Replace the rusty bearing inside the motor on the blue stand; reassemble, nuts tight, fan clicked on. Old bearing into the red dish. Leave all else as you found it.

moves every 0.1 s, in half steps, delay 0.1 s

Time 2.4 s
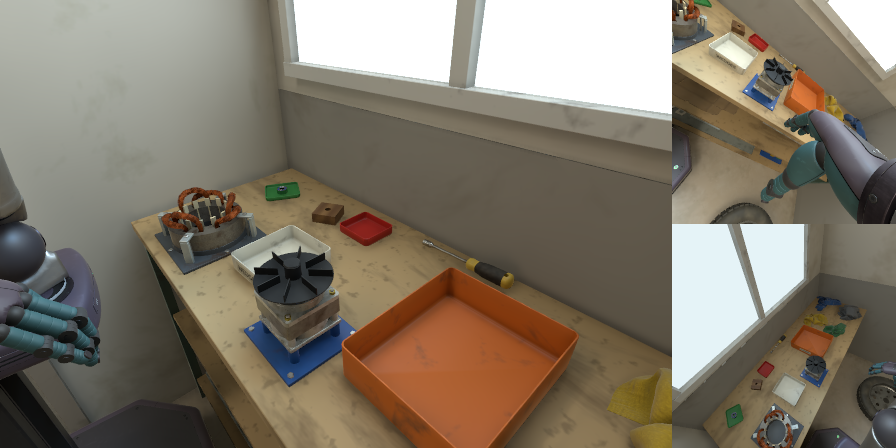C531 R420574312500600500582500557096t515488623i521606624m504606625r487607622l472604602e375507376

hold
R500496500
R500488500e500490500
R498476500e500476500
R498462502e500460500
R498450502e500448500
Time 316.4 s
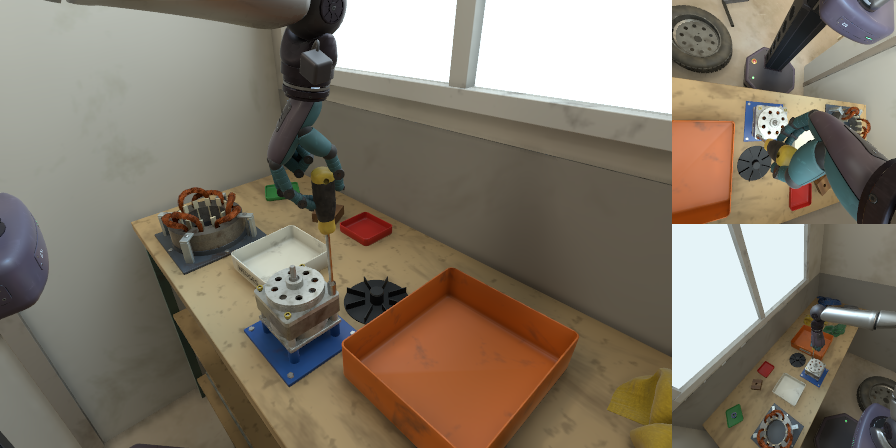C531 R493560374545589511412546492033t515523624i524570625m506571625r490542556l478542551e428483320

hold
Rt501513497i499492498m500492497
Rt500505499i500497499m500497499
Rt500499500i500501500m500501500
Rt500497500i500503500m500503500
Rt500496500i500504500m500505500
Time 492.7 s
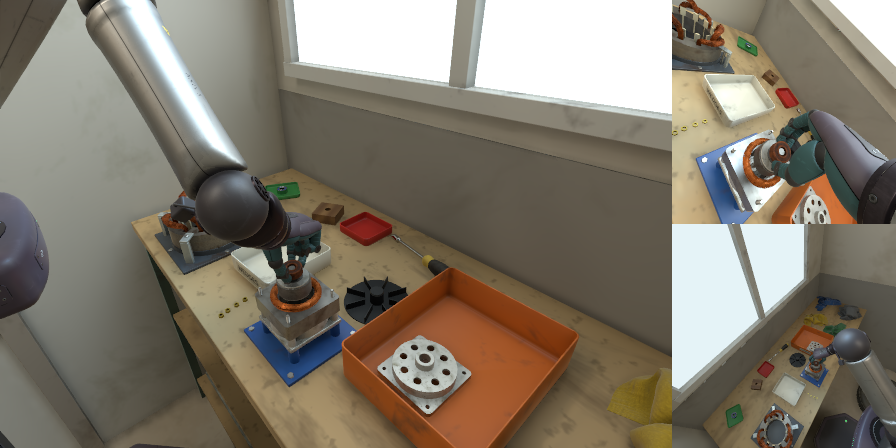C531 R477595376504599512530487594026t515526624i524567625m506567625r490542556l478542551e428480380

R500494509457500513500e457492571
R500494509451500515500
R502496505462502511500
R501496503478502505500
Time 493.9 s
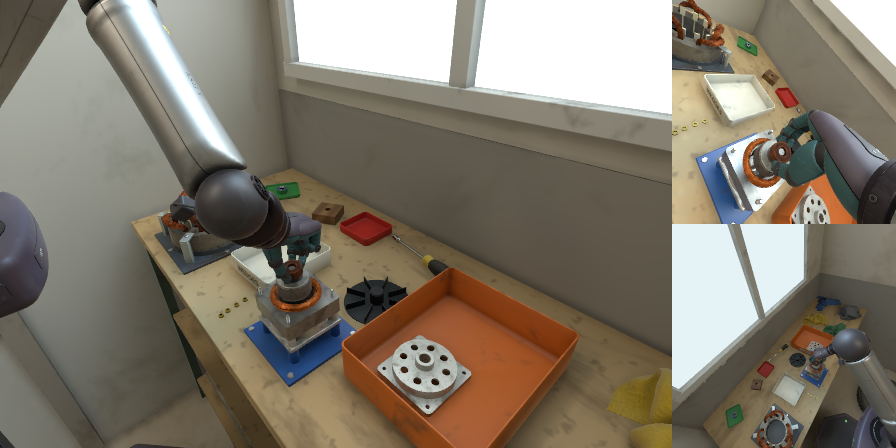C531 R477594376504599512531487594026t515526624i523567625m505567625r490543556l478542551e428480381

R501494507473500507500
hold
hold
hold
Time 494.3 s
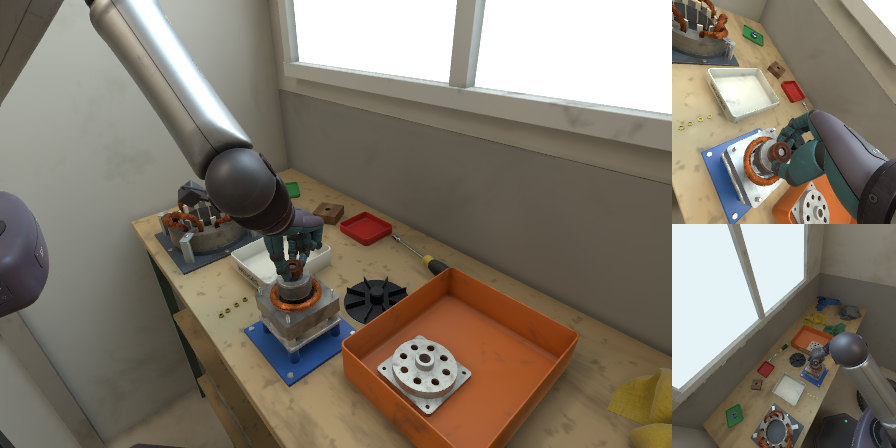C531 R478594377501600501531499595026t515526624i523567625m505567625r490543556l478542551e425479385

hold
hold
R499496502484500506500
R500496504471500511500
R499496506469500510500
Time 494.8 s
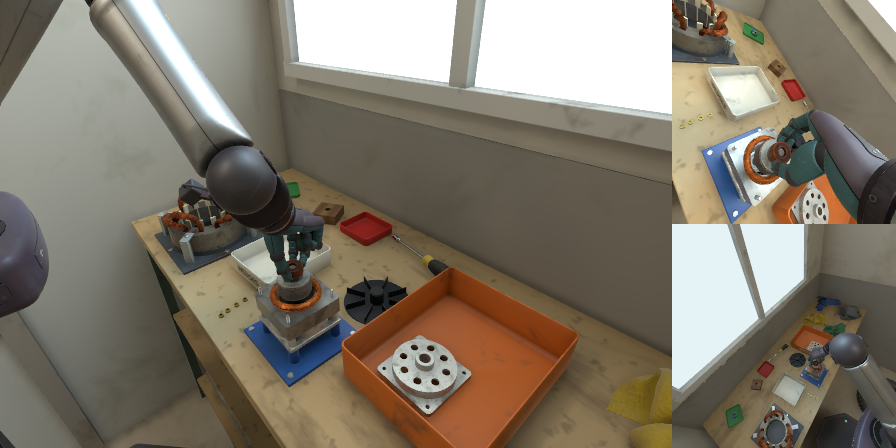C531 R478594376500600499531501595026t515526624i523567625m505567625r490543556l478542551e425479386

R498496504481500507500
R497496497505500498500
R495496491528500491500
R494496489544500485500
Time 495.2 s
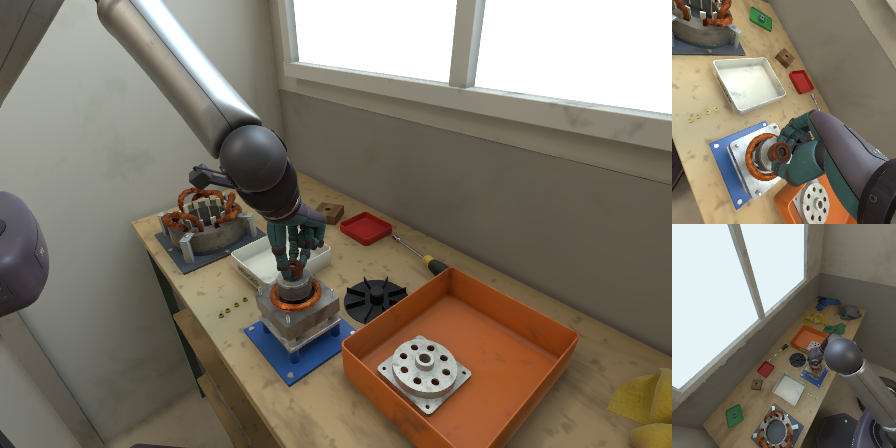C531 R478594377496599488530513594026t515526624i523567625m505567625r490543556l478542551e422479391

R497496488549500483500
R497496492539500487500
R500496496521500492500
R499496502495500502500
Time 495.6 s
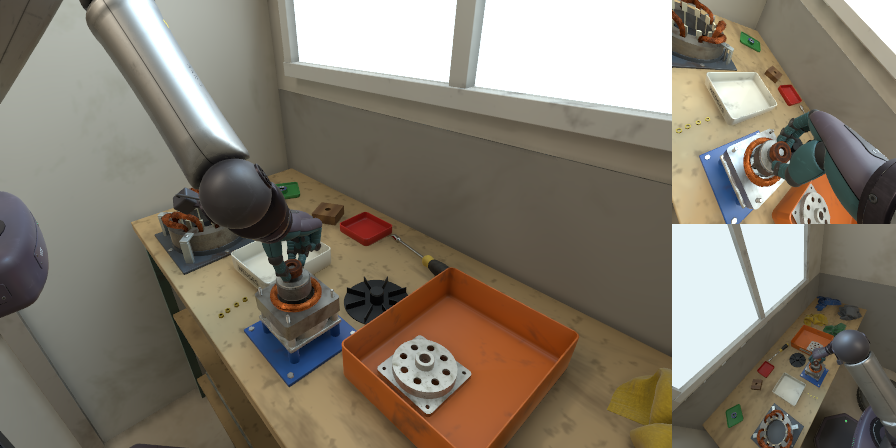C531 R477594376503599510531490595026t515526624i523567625m505567625r490543556l478542551e428479381

R499496506472500509500
R500496509457500513500
R502496510451500515500
R502496505462500511500
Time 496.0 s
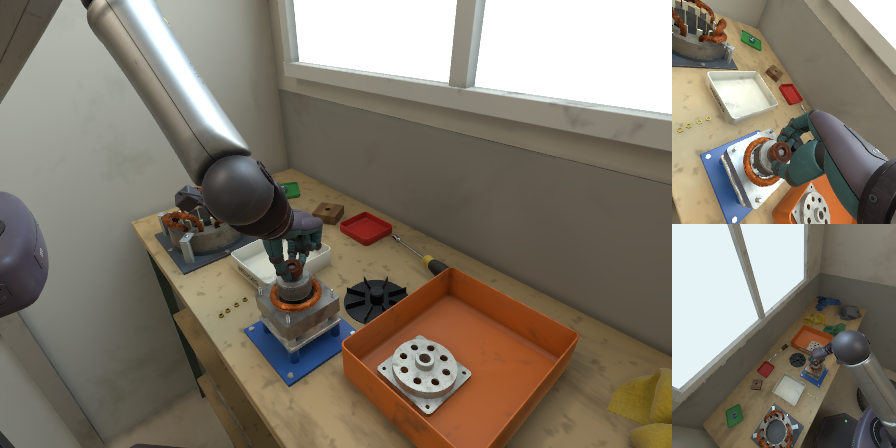C531 R477594376500600503530497595026t515526624i523567625m505567625r490543556l478542551e426479384

R501496503478500505500
R499496497503502497500
R495496491526502490500
R496496489544500485500
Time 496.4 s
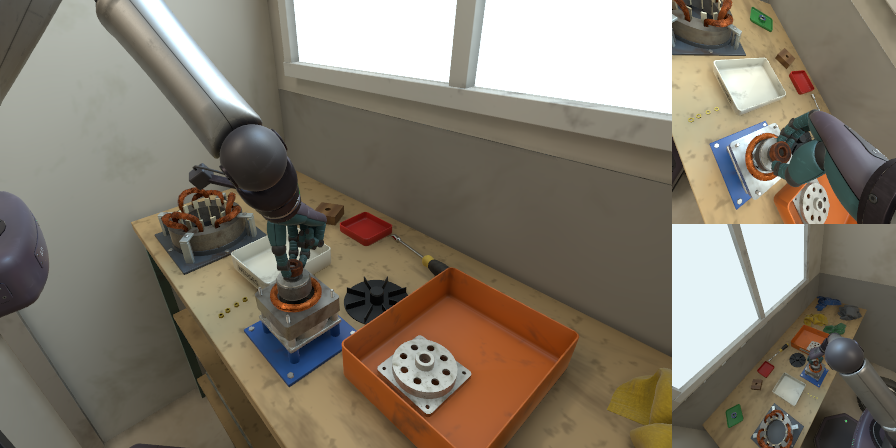C531 R478594377496599487530513594026t515526624i523567625m505567625r490543556l478542551e422478390

R497496488549500483500
R498496490539500487500
R498496495521500492500
R499496502496500500500
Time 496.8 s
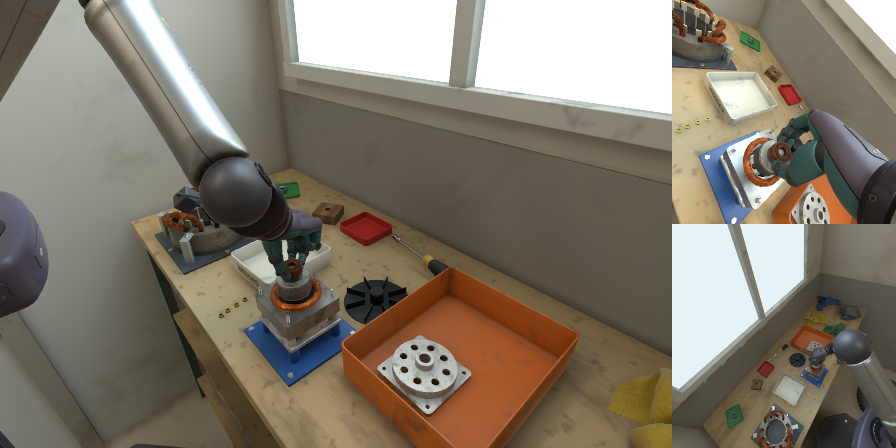C531 R477594376503600509531490595026t515526624i523567625m505567625r490543556l478542551e427479381

R499496506474500510500
R500496509457500513500
R502496510451500515500
R501496507462500511500
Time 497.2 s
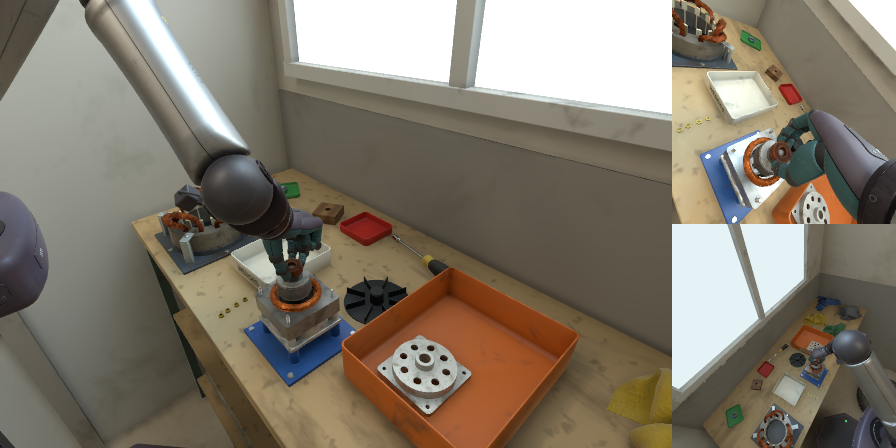C531 R477594376500600503531497595026t515526624i523567625m505567625r490543556l478542551e425478383

R501498503
R499498497505500498500
R498498490528500491500
R495496487544500485500
